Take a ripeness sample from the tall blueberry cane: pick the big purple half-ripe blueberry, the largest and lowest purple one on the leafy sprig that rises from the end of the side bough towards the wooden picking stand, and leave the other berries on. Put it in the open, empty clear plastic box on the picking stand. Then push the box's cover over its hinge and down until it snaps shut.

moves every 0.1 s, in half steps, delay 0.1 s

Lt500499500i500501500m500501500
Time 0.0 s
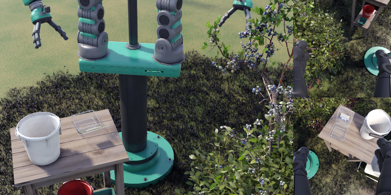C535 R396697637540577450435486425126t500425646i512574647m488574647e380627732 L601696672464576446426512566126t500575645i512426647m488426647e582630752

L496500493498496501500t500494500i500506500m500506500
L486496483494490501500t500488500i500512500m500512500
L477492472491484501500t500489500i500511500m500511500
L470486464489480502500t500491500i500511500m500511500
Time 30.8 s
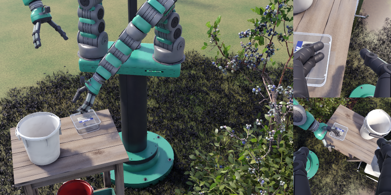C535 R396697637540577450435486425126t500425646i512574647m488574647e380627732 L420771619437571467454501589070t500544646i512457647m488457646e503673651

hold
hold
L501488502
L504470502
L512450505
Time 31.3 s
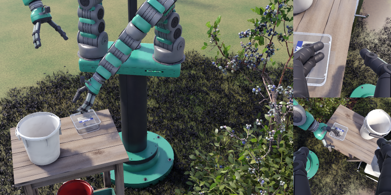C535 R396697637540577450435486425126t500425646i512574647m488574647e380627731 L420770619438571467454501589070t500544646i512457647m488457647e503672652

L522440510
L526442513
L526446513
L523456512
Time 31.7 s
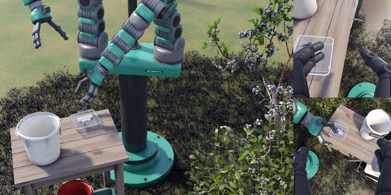C535 R396697637540577450435486425126t500425646i512574647m488574647e380627731 L424758621437571467453500588070t500544646i512457647m488457647e507662658

L520464511
L515472510
L510480506
L505490501
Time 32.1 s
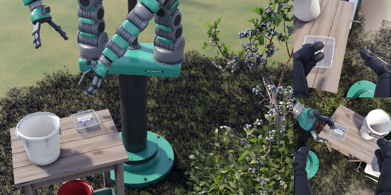C535 R396697637540577450435486425126t500425646i512574647m488574647e380627731 L429750624437571467453500588070t500544646i512457647m488457647e512655664

hold
hold
hold
hold
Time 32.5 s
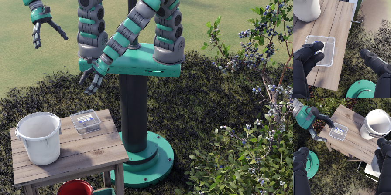C535 R396697637540577450435486425126t500425646i512574647m488574647e380627732 L429749624437571467453500589070t500544646i512457647m488457647e513654665

hold
hold
hold
hold
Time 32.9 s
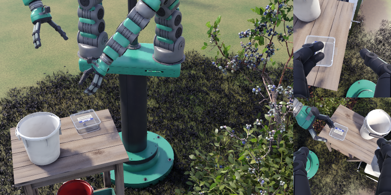C535 R396697637540577450435486425126t500425646i512574647m488574647e380627732 L429749624437571467454500589070t500544646i512457647m488457647e513654665

hold
hold
hold
hold
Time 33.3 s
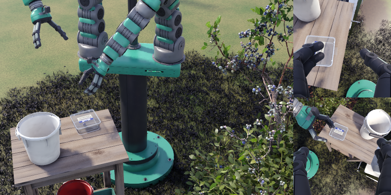C535 R396697637540577450435486425126t500425646i512574647m488574647e380627732 L429749624437571467454500589070t500544646i512457647m488457647e513654665

done
